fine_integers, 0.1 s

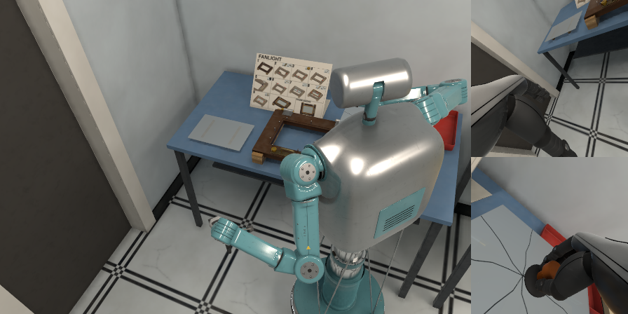R 390 -421 164, 1 -2 -100, 52 -86 2, 13, tips 15 30 124, 24 58 125, 6 59 125. L 151 490 196, 0 0 -100, -100 0 0, 96, tips 15 12 123, 21 -106 124, 4 -106 125. Base. Camera -601 690 1401, 65 -25 -72, -45 -89 -9
39046,-42125,16386,30037,8389,94,1313,1540,3039,12392,2396,5775,12498,597,5929,12482,15106,48979,19606,-22208,22213,-4,9600,1517,1197,12310,2120,-10566,12424,411,-10619,12530,0,0,0

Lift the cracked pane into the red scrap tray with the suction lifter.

38384,-47885,15830,30020,8360,97,0,1834,5527,11496,2072,4264,11829,536,4804,11900,15080,49007,19551,-22215,22215,-1,9600,1516,1197,12310,2121,-10565,12424,411,-10619,12530,-1,-1,0
